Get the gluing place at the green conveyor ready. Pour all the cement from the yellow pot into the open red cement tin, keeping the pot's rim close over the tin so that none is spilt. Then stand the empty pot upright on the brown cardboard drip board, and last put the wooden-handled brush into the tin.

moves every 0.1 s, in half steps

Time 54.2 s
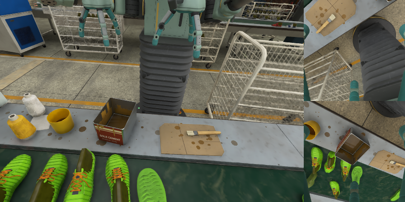C540 R457541395500600500599500490142t500418647i571541647m429541647e401509426 L527535367500600500401500510142t500582647i571459647m429459647e596487381

R502498502 L502498502
R502500500
R497508492496500499500
R487522474492502501500
R474542454488504502500 L504498503
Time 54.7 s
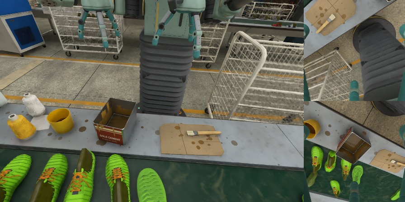C540 R456543393500600498599499489142t500418647i571541647m429541647e400511427 L527535367500600500401500510142t500582647i571459647m429459647e596487381

R460562438483504504500e486534516
R447578428479504505500e480538526
R434592424475502509500e477542533
R422602425472500512500e477546537
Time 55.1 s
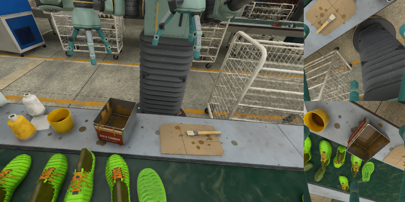C540 R446557380497599487599501487142t500418647i571541647m429541647e397518431 L528535367500600500401500510142t500582647i571459647m429459647e596487381

R412610433472498516500e476550541
R407612445473496518500e478546545
R407610459475492521500e477542551
R411600474477488521500e481538550
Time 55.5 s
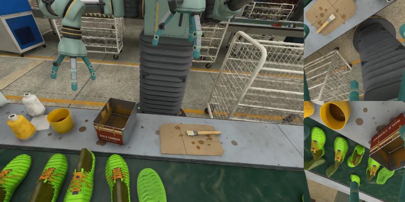C540 R429578368487595470599510489142t500418647i571541647m429541647e393526440 L528535367500600500401500510142t500582647i571459647m429459647e596487381

R421590487481486520500e484532546
R434576499486488516500e489522537
R449560503490488515500
R465540505492492511500
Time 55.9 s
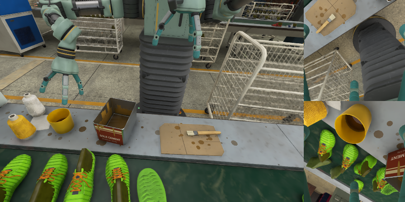C540 R415593366480590460598520495142t500418647i571541647m429541647e390530448 L528535367500600500401500510142t500582647i571459647m429459647e596487381

R483522506
R494508503498498502500
hold
R502496502
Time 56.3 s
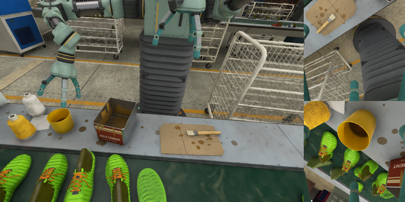C540 R413596366479588458598522497142t500418647i571541647m429541647e389532450 L528535367500600500401500510142t500582647i571459647m429459647e596487381

hold
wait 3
R504494503
R504492503
hold
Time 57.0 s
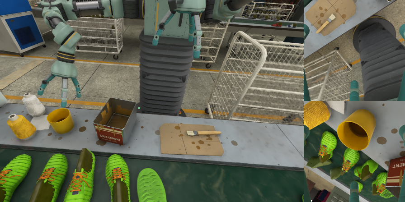C540 R413596366479588458598522497142t500418647i571541647m429541647e389531450 L528535367500600500401500510142t500582647i571459647m429459647e596487381

hold
hold
R496514487t500504500i497498500m503498500
R488536472500500502500t500512500i490494500m510494500
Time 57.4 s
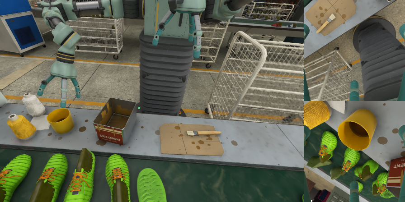C540 R412597365479588458598522497142t500420647i569540647m431540647e389532450 L528535367500600500401500510142t500582647i571459647m429459647e596487381

R481564461i490494500m510494500
R479580461t500510500i491495500m509495500
R484584472t500507500i492496500m508496500
R490576483t500506500i497498500m503498500
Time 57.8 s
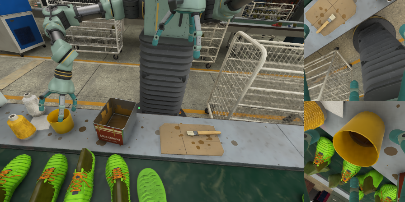C540 R409612358479588458597522498116t500434647i557533647m443533647e392538444 L528536367500600500401500510142t500582647i571459647m429459647e596487381

R497558494i497498500m503498500
R500540498t500498500i495497500m505497500
R502520502t500511501i478487499m522487499
Rt500501500i499500500m501500500
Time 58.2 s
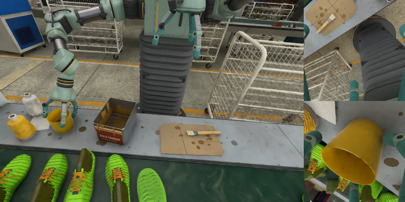C540 R408620357478588458597523497104t500436647i550529647m450529647e394542442 L528535367500600500401500510142t500582647i571459647m429459647e596487381

Rt500515499i485492499m515492499
Rt500496499i511506499m489507499
Ri508505499m492505499
Ri512507499m488507499
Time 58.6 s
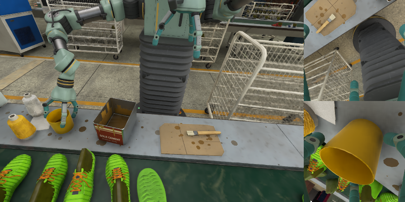C540 R408620358478588458597523497105t500439647i553530647m448530647e394543442 L528535367500600500401500510142t500582647i571459647m429459647e596487382

Ri505503500m495503500
Ri501500500m499500500
Rt500511500i493496500m507496500
Rt500515500i490494500m510494500
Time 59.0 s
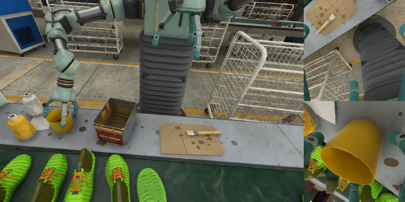C540 R408620358478588458597523497102t500443647i552530647m448530647e394543442 L528535367500600500401500510142t500582647i571459647m429459647e596487381

Rt500511500i490494500m510494500
Ri490494500m510494500
Rt500490500i490494500m510494500
Rt500492500i498499500m502499500
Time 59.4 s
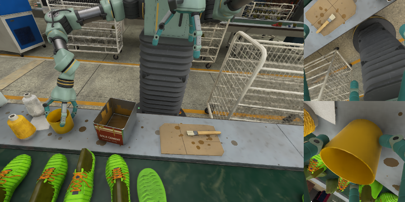C540 R408620358478588458597523497088t500445647i545525647m456525647e394543442 L528535367500600500401500510142t500582647i571459647m429459647e596487381

Rt500503500i490495499m510495499
Rt500514499i480490496m519490496
Rt500518499i476487495m524487495
hold
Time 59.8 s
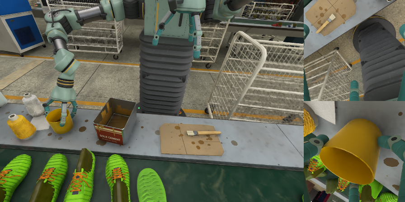C540 R408620357478588458597523497084t500448647i542524646m457524646e394543442 L528535367500600500401500510142t500582647i571459647m429459647e596487381

Rt500513499m523487495
hold
hold
R502480502
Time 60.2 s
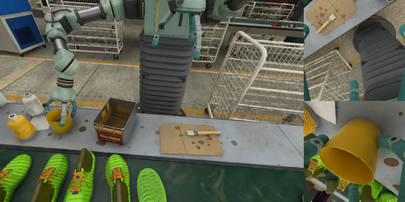C540 R408620357478588458597523497083t500448647i542524646m457524646e394542442 L528535367500600500401500510142t500582647i571459647m429459647e596487381

R504462503e499480494
R506434501
R512414502502500500500
R522392503505498497500
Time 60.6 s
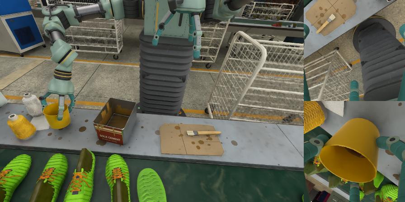C540 R409608358479589459597523498081t500448647i540523646m459525647e392537443 L527535367500600500401500510142t500582647i571459647m429459647e596487381

R538384505507494491500
R557388510514490484500
R576404517519486478500i481490496m520485495
R597426517523484477500
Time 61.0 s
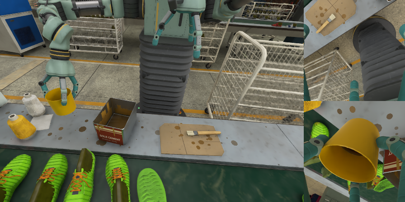C540 R418591359489593465599514504081t500448647i540523646m459525647e392530442 L528535367500600500401500510142t500582647i571459647m429459647e596487381

R610446521521484477500
R618464520521486479500e521484450
R622478523519488480500e526492447
R624488523517488482500e533500440
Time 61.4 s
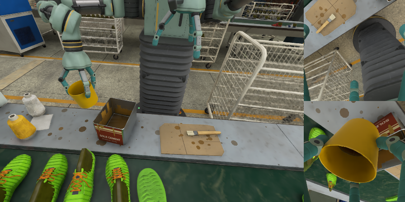C540 R443584364506598479599497515081t500448647i540523647m459524647e396526434 L528535367500600500401500510142t500582647i571459647m429459647e596487381

R624496523514490484500e535506440
R622502523512490486500
R620506521512492486500m520484495
R612506520510492487500 L502496502
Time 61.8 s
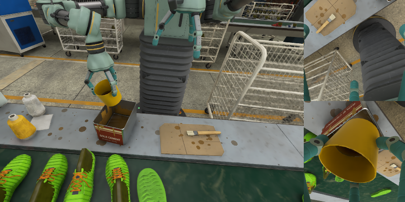C540 R463585367515598487597488520081t500447647i539523647m459524647e402528423 L528535367500600500401500510142t500582647i571459647m429459647e596487382

R600508518510494489500
R581506515507496493500
R561504512505496495500
R535500509
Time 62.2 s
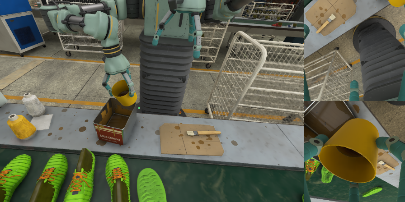C540 R480587370521597493596481523081t500447646i539523647m458523647e409531415 L528535367500600500401500510142t500582647i571459647m429459647e596487382

hold
R504496503
hold
hold
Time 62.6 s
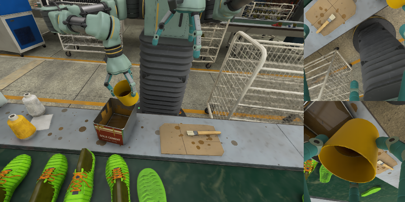C540 R480587371521597493595481523081t500447646i539523647m458523647e409532414 L527535367500600500401500510142t500582647i571459647m429459647e596487382

R502496500507504495500
R502494498514508488500
R503494494523512483500
R501494492527514480500
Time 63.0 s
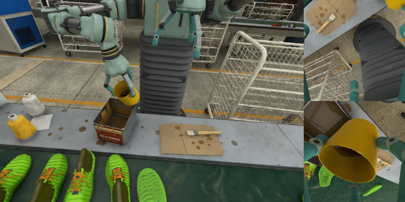C540 R481586370529596501595472516081t500447646i539523647m458523647e409533414 L527535367500600500401500510142t500582647i571459647m429459647e596487382

R501494492530516476500
R501496492530516476500
R499496494527516478500
R501498494525512481500i483489495m520484494
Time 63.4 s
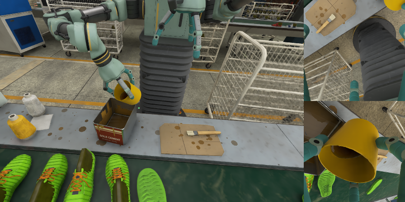C540 R481586369544589515590456499081t500447646i539523647m458523647e410537414 L527535367500600500401500510142t500582647i571459647m429459647e596487382

R499498494521512483500
R501500494518510484500
R499500496516510484500
R501500496516508484500
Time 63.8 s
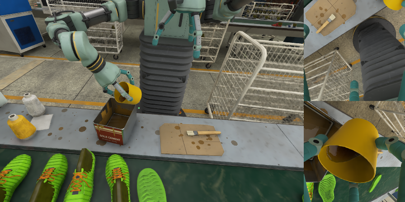C540 R481586367554581522584448488081t500446646i538522646m458522647e411540414 L527535367500600500401500510142t500582647i571459647m429459647e596487382

R499500496516508484500t499515499i485490496
R499502496516508484500
R499502494516508486500
R499504496516508486500
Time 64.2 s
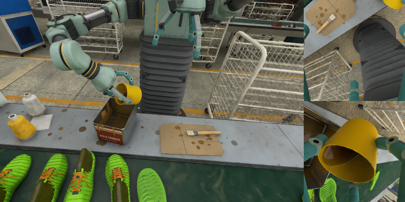C540 R480587366563573527578441477081t500446646i538522646m458522647e412543414 L527535367500600500401500510142t500582647i571459647m429459647e596487382

R497502495516508484500
R497504495516510484500
R497504495516508484500
R497504494516508484500
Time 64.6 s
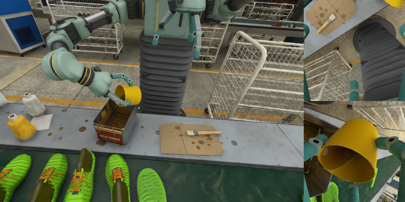C540 R480588365571563531570437467081t500446646i538522646m458522647e413546413 L527535367500600500401500510142t500582647i571459647m429459647e596487382

R497502495516508484500t499515499i486489496m521485494
R497504495516508484500
R497502495514508484500
R497502495514508484500
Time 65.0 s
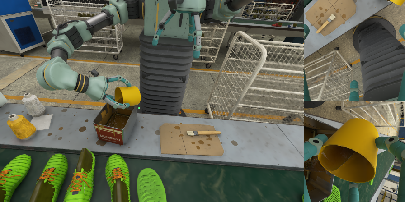C540 R479589364579551533561434457081t500446646i539522646m458522647e415549413 L527535367500600500401500510142t500582647i571459647m429459647e596487382

R495502495517508482500
R495504495517508480500
R493502495519510478500
R491500495520512474500t499515499i487490497m521485494
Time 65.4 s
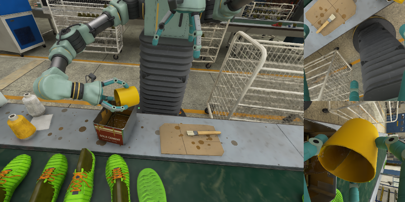C540 R478590362586539534551432447081t500446646i539522646m458522646e418553412 L527535367500600500401500510142t500582647i571459647m429459647e596487382

R489498492522512473500
R489498492522512471500
R489498492522510469500
R489498494521510469500
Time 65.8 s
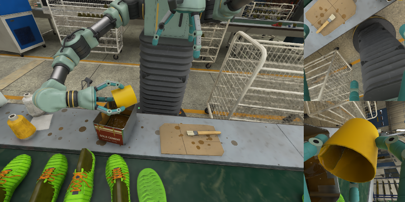C540 R475589360594514530532433433081t500446646i539521646m458523646e422558410 L527535367500600500401500510142t500582647i571459647m429459647e596487382

R490498497518510474500
R492496499513508480500
R498494502508504487500
R501496504
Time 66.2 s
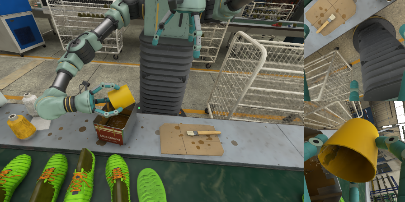C540 R473589359596501527521435427081t500446646i539521646m458523646e428562408 L527535367500600500401500510142t500582647i571459647m429459647e596487382

hold
hold
hold
Rt499515499i488491497m521483494
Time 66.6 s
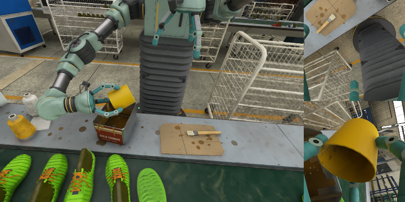C540 R473589359596500527520435426081t500446646i539521646m458523646e428562408 L527535367500600500401500510142t500582647i571459647m429459647e596487382

hold
hold
hold
hold
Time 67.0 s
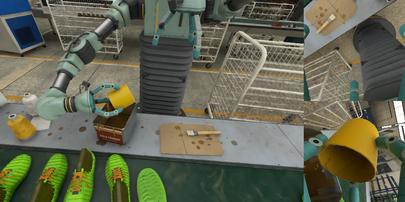C540 R473589359596500527521435426081t500446646i540521646m458523646e428562408 L527535367500600500401500510142t500582647i571459647m429459647e596487382

hold
hold
hold
R505494509
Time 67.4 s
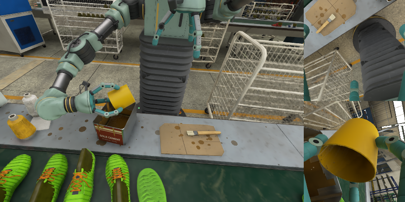C540 R473589359596500527521435426081t500446646i540521646m458523646e428562408 L527535367500600500401500510142t500582647i571459647m429459647e596487382

R507494509
hold
R505496507
hold
